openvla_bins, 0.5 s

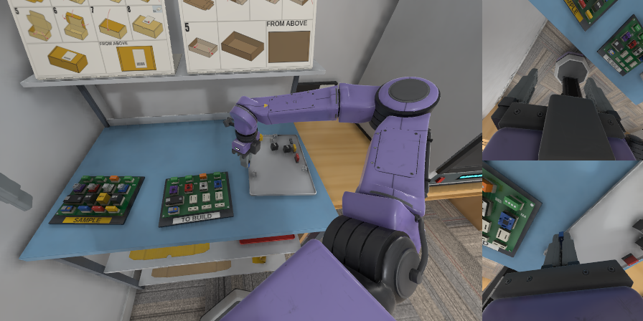R 17 6 664, 1 67 74, 57 -61 54, 8. L -397 87 274, 0 67 74, 82 -43 39, 94. Base. Head -35 48. Camera 571, 0 -67 -74

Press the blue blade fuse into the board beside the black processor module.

55 176 85 127 81 76 0 128 128 128 128 128 128 255 128 128 128 128 128
